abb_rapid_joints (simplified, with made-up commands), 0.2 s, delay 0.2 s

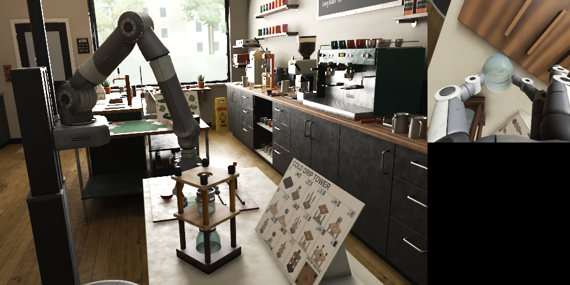R joints 41 45 5 117 -12 20 -61, 434 -271 881, 2 1 -100, 90 43 2, 51, tips 0 -39 175, 30 109 169, 0 36 177, -30 107 170. Torso joints 886. Base. Camera 119 -1527 1427, 30 92 -25, 95 -32 -4
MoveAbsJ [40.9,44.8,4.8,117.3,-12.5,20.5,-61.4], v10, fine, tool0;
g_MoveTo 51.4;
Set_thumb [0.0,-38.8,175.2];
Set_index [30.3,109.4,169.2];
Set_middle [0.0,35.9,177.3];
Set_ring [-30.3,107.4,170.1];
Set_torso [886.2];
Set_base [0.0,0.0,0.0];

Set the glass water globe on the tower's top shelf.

MoveAbsJ [41.7,39.5,5.8,118.8,-13.2,24.9,-62.9], v200, fine, tool0;
g_MoveTo 36.9;
Set_thumb [0.0,-7.7,165.4];
Set_index [30.3,104.9,172.2];
Set_middle [0.0,-10.1,158.3];
Set_ring [-30.3,99.1,174.8];
